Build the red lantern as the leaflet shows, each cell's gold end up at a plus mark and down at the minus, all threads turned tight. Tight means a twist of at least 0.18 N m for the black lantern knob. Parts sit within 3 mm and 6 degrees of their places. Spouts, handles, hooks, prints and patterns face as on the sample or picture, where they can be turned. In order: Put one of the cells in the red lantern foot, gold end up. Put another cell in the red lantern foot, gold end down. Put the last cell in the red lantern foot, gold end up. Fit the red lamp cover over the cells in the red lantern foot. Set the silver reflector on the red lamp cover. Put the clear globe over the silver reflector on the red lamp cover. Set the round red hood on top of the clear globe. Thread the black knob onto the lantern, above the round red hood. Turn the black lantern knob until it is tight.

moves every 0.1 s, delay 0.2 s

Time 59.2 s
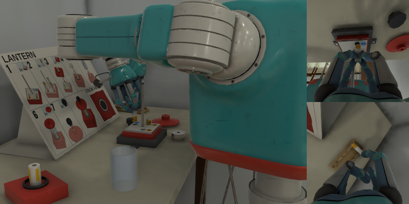C515 R476569576462591517542500591006t500523585i520500623m500543623r480500623e565540550 L486568500537592485468528590011t500512623i512500623m500488622r488500622e462513436

L503503497500500503500i489502494m501506497r507502497
L502503497i489502494m501506497r507502497
L502502498i489502494m501506497r507502497
L503502499i489502494m501506497r507502497
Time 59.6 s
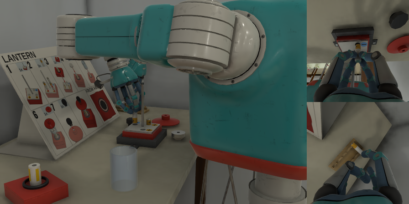C515 R476569576462591517542500591006t500523585i520500623m500543623r480500623e565540550 L487569499535593485467527590011t500512623i512500623m500488622r487500622e462513435

L503502499t500492496i489502494m501506497r507502497
L502502499i488502494m501506497r507502497
L501502499i488502494m501507497r508502497
L501501500i488502494m501507497r508502496
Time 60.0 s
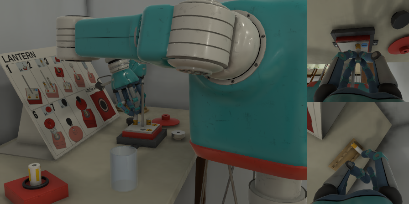C515 R476569576462591517542500591006t500523585i520500623m500543623r480500623e565540550 L488571499535593485467527590011t500512623i512500623m500488622r487500622e462514435

Li488502494m501508497r509502496
Lt500491495i487502493m501508496r509502495
Li487502493m501508496r509502496
R500500500 L501499499i487502493m501508496r509502496
R498506501 L501505499i487502493m501508496r509502496
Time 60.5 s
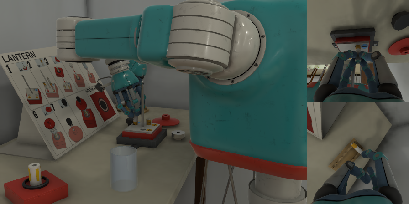C515 R476569576462591517542500591006t500523585i520500623m500543623r480500623e565540550 L488571499535593485467527590011t500512623i512500623m500488622r488500622e462514435

R496513502500501500500 L500511499i486502493m501509496r509502495
R494518503 L500513499i486502493m501509496r510502495
R493521504500501501500 L501511499i486502493m501509496r510502495
R493518503500501501500 L501506499i486502493m501509496r509502496
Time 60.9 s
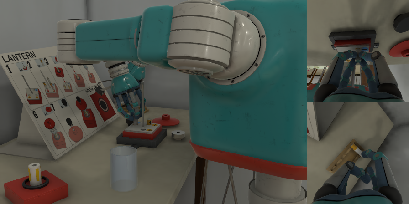C515 R474575578462591518542500591006t500523585i520500623m500543623r480500623e563541548 L487575499535593485467527590011t500512623i512500623m500488623r488500622e462517436

R494514502 Li486502492m501509495r509503495
R495510502 Li487503492m501509495r509503495
R497508501 Li485503492m502510495r510503495
R499504501 Li485503492m502509495r510503495
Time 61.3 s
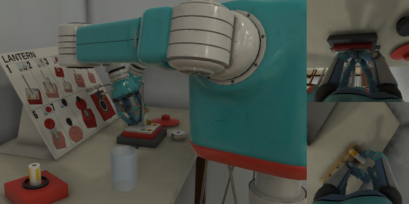C515 R471582579461591518543501590006t500523585i520500623m500543623r480500623e560542545 L487577499535593485467527590010t500512623i512500623m500488622r488500622e463517436

Li485503492m502509495r510503495
Li485503492m502509495r510503495
R501498499r499500500 Li486503492m502509495r510503495
Ri497500500r503500500 Li486503492m502509495r510503495
Li485503492m502509495r510503495
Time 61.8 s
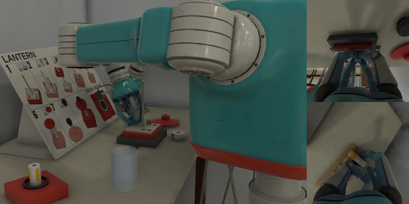C515 R471583579461590518543501590006t500523585i520500623m500543623r480500623e560542545 L487577499535593485467527590010t500512622i512500623m500488622r488500622e463517436

Li486503492m502509495r510503495
Ri497500500r503500500 Li486503492m502509496r510503495
Li486503492m502509496r510503495
Ri497500500r503500500 Li486503492m502509496r510503495
Li486503492m502509495r510503495
Ri497500500r503500500 Li486503492m502509495r510503495
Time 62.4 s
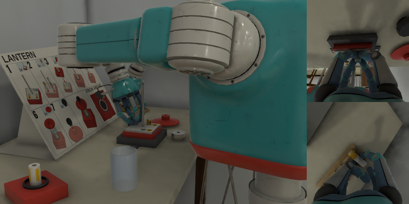C515 R471583579461590518543501590006t500523585i516500624m500543623r485500623e560542545 L487577499535593485467527590010t500512622i512500623m500488622r488500622e463517436

Li486503492m502509495r510503495
Ri497500500r503500500 Li486503492m502509496r510503495
Li486503492m502509496r510503495
Rr503500500 Li486503492m502509496r510503495
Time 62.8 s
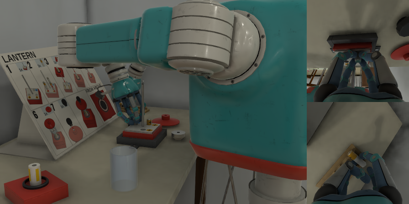C515 R471583579461590518543501590006t500523585i514500624m500543623r487500623e560542545 L487577499535593485467527590010t500512622i512500623m500488622r488500622e463517436

Ri497500500 Li486503492m502509495r510503495
R501497499 Lt500493497i489502495m501507497r507502497
R503487498 L501498500t500498499i496501498m500502499r503501499
R507475496r503500500 L501496500t500501500i501500500m500499500r499500500
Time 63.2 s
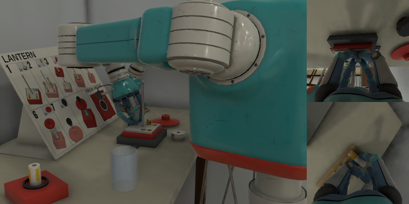C515 R471583579461590518543501590006t500523585i513500625m500543623r488500624e560542545 L487577499535593485467527590010t500512622i512500623m500488622r488500622e463517436

R516464490502498503500i495500499e522501517 L500490501t500502500i502500500m500498500r498500500
R525461481503497506500i495500498 L498485502t500503500i503500500m500497500r497500500
R528466468501500510500 L494480506t500504500i504500500m500496500r496500500
R525475457497504514500 L490476509t500507500i509500499m500492500r492500500
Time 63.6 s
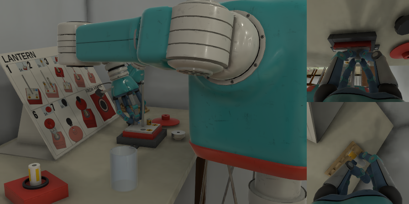C515 R477570575457588519541500591006t500523585i512500625m500543623r487500625e569543551 L487574500535593485467527590015t500515623i514500624m500486623r486500623e463516436

R516487449489507518500 L492467514500497499500t500506500
R509495446481510521500 L498460516500494498500
R509497446476510522500 L508455514501491497500t500502500
R515496449475510522500 L517454510501489495500
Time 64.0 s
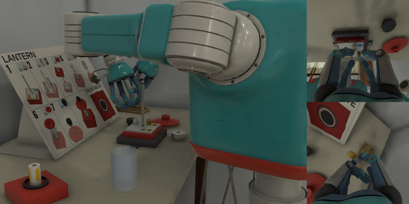C515 R484564555438577513547524585006t500523585i512500625m500543623r487500626e581557549 L484561505537592487463528589029t500521623i522500623m500479623r479500623e467509440

R529494458473508520500e538542471 L523453508501488494500t500501500
R542492467471505518500 L525455508501487494500m500499500
R549493473469503517500 L528458511500484493500
R549495475469502516500 L532466513500482491500
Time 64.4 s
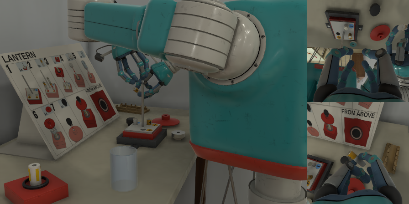C515 R495562536418557494543567560006t500523585i512500625m500543623r487500626e597575536 L493541510546589495451530582031t500522623i523500623m500478623r478500623e468501440

R548496475469501515500 L538484514500480489500
R546497476470501515500 L542502515499479487500
R539498480475501512500 L540518514499480487500
R528498486482501509500 L534527512499483489500
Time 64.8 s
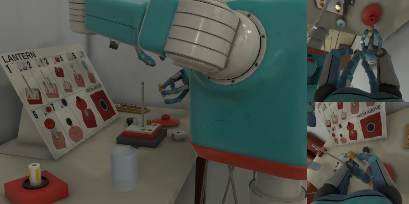C515 R515560525408529476524595522006t500523585i512500625m500543623r487500626e619587516 L509534516558581509435540565032t500523623i523500623m500477623r478500623e468501440

R514498493491500505500 L521528508500490494500
R505499497497500502500 L511523504500496498500
L504513501
hold
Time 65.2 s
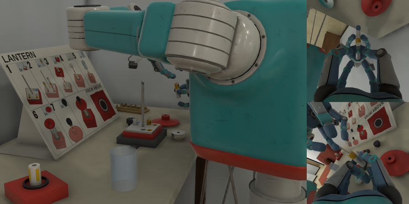C515 R523559521405517473516599505006t500523585i512500625m500543623r487500626e627589506 L518544520564575519430547553032t500523623i523500623m500477623r478500623e467508440

L500499499
R500499500
hold
hold
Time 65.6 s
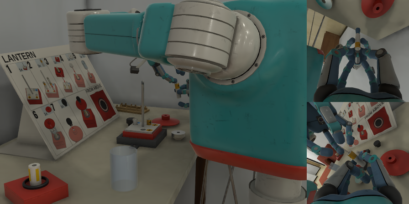C515 R523559521405517473516599505006t500523585i512500625m500543623r487500626e627589505 L519546520564575519429547553032t500523623i523500623m500477623r478500623e467510440

L500506499500500498500t500496500i496500500m500504500r504500500
L501514500501500497500
L502518500t500495500
L503515500t500495500i496500500m500504500r504500500
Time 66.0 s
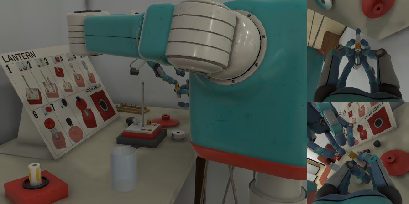C515 R523559521405517473516599505006t500523585i512500625m500543623r487500626e627589506 L519550520566573519431549553027t500520623i521500623m500480623r480500623e467513440

L503509500t500496500i496500500m500504500r504500500
Lt500495500i496500500m500504500r504500500
Lt500495500i496500500m500504500r504500500
Lt500495500i496500500m500504500r504500500
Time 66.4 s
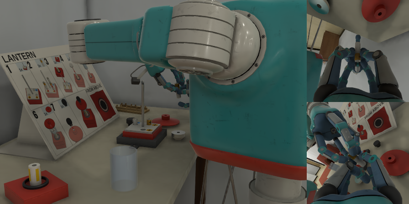C515 R523559521405517473516599505006t500523585i511500625m500543623r487500626e627589506 L520554521566573519431549553018t500515623i517500623m500484623r484500623e467515440

L501498499t500501500i496500500m500504500r504500500
Li501500500m500499500r505500500
Ri503500500r497500500 Lt500497499i498500499m500502499r501500499
Lt500492497i493500497m500507497r505500497
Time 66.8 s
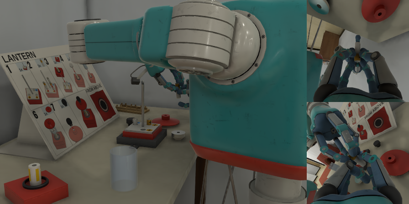C515 R523559521405517473516599505006t500523585i511500625m500543623r487500626e627589506 L520554520566573519431548553015t500514624i515500624m500485624r487500624e467515440

Lt500489496i487500494m500513494r511500494
Ri503500500r497500500 Lt500493496i490500495m500511495r509500495
Lt500494497r508500496
Ri503500500r497500500
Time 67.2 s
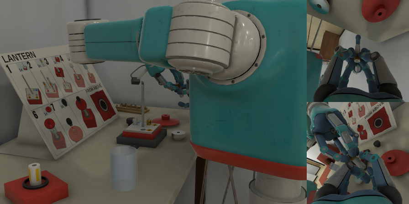C515 R523559521405517473516599505006t500523585i514500624m500543623r484500626e627589506 L520554520566573519431548553010t500511623i513500623m500487623r489500622e467515440

hold
Ri503500500r497500500
hold
Ri503500500r497500500
hold
Ri503500500r497500500 Li492499496r507499497
hold
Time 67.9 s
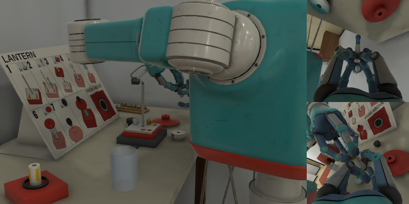C515 R523559521405517473516599505006t500523585i519500624m500543623r479500626e627589506 L520554521566573519431549553011t500511623i513500623m500487623r489500622e467515440

R505497501i501500499r499500499 L495500497500501500500
R513494504i500500499r500500499 L485501493501503500500
R514486510i499500499r501500499 L485499490505509503500
R507475517r502500499 L497494487512518507500
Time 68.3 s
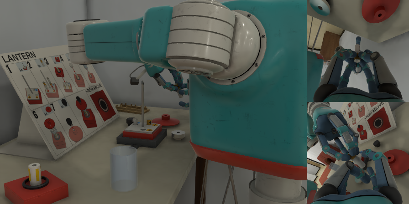C515 R525558522405517473516599505006t500523585i520500624m500543623r478500625e629588506 L517555519566573518432548555011t500511623i513500623m500487623r489500622e466516439

R499465523r502500499 L509491485516525510500i492499496m499510495r507499497
R493458526 L512490484517527511500i492499496m499510495r507499497
R491459524r501500499 L512489484517527511500i492499496m499510495r507499497
R492467519 L512489485517527510500i492499496m499510495r507499496
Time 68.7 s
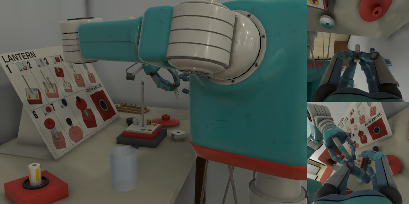C515 R526545531405517473516599505006t500523585i520500623m500543623r479500624e624584521 L518552513561578513450526582011t500511623i513500623m500487623r489500623e464513437

R495478512 L513489484517528510500i491499496m499510495r507499496
R499490505 L513490484517528511500t500493496i491498496m499510495r507498496
R501497501 L513490484517527511500i491498496m499510495r507498497
L513489484516527510500i491498496m499510495r507498497
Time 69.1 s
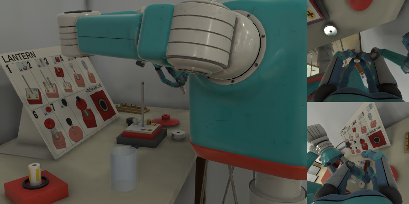C515 R523536537405517473516599505006t500523585i520500623m500543623r480500623e619580531 L523548507553584510486497599010t500511623i513500623m500487623r489500622e463510437

L513489484516527510500i491498496m499510495r507498497
R500499499 L512490484517527510500i491498495m499511494r507498496
L512490483517527510500i491498495m499511494r508498496
L513489483517528511500i490498495m499511494r508498496
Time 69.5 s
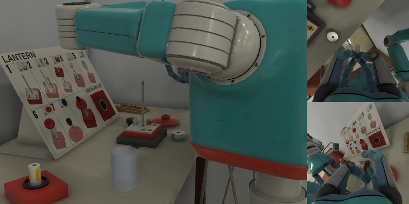C515 R523536537405517473516599505006t500523585i520500623m500543623r480500623e619580530 L528545500544589512527474593010t500511623i513500623m500487623r489500622e462506436

L513489484517528511500i490498495m499511494r508498496
L513490484517527510500t500492496i490498495m499511494r508498496
L511491484516527510500i490498495m499512494r508498496
L509491484516528510500i490498495m499512494r509498496
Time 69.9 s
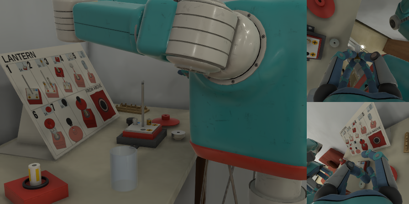C515 R523536537405517473516599505006t500523585i520500623m500543623r480500623e619580530 L533541493536591519566461565010t500511623i513500622m500487622r489500622e462502434

L505494486514529510500i489498495m499512494r509498496
L499498488512529511500i489498495m499512494r509498496
L492502490509530512500i489498494m499513493r509498495
L486506493507531512500t500491495i489498494m498513493r509498495
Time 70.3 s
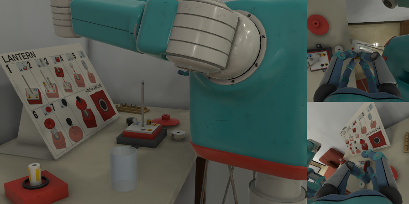C515 R523536537405517473516599505006t500523585i520500623m500543623r480500623e619580530 L535539487531592524591464522010t500511623i513500623m500487622r489500622e460500433

L483509494505531512500i488498494m498513493r510498495
L480510495504531513500i488498494m498513493r510498495
L480509495504531513500i488498494m498514493r510498495
L480509495504532513500i488498494m498514493r510498495
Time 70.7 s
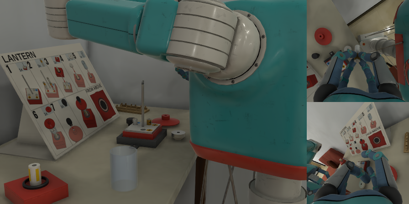C515 R523536537405517473516599505006t500523585i520500623m500543623r480500623e619580530 L527543485524595520595481476010t500511623i513500623m500487622r489500622e458501430

L480510494504532513500i488498494m498514493r510498495
L480510495504531513500i488498494m498513493r510498495
L480509495505532513500i488498494m498513493r510498495
L481509494505532513500i488498494m498513493r510498495
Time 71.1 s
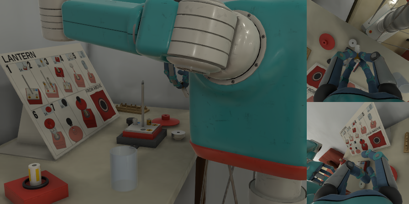C515 R523536537405517473516599505006t500523585i520500623m500543623r480500623e619580530 L518548483514598517576500435010t500511623i513500623m500487622r489500622e456502428

L480509494504531513500i488498494m498513493r510498495
L480509495504531513500i488498494m498513493r510498495
L480510494504531513500i488497494m498513493r510497495
L481510494504531513500i488497494m498513493r510497495
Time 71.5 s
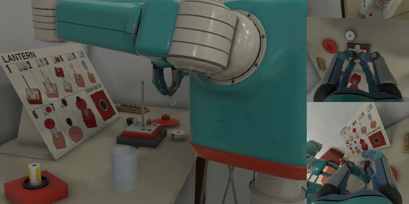C515 R523536537405517473516599505006t500523585i520500623m500543623r480500623e619580530 L509552480503598519537517409010t500511623i513500623m500487622r489500622e453502423

L481509494504532513500i488497494m498513493r510497495
L480509494504532513500i488497494m498513493r510497495
L480513498504530513500i489497494m498513493r510497495
L482518504504527511500i489497494m498513493r510497495
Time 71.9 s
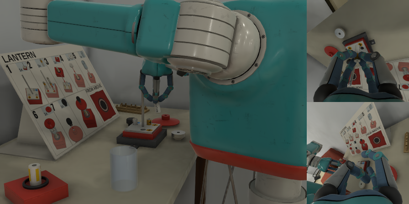C515 R523536537405517473516599505006t500523585i520500623m500543623r480500623e619580530 L500557478495597526488525404010t500511623i513500623m500487622r489500622e449503417

L487520511503520508500i489497494m498514493r510497495
L494520516501510504500i489497494m498514493r510497495
L499515514i489497494m498513493r510497495
L500506507i489497494m498513493r510497495
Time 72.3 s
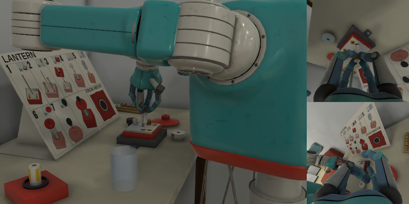C515 R523536537405517473516599505006t500523585i520500623m500543623r480500623e619580530 L494565482492595531458525413010t500511623i513500623m500487622r489500622e448507415

L500500501i489497494m498513493r510497495
L501498499501500500500i489497494m498513493r510497495
Li489497494m498514493r510497495
Li489497494m498514493r510497495
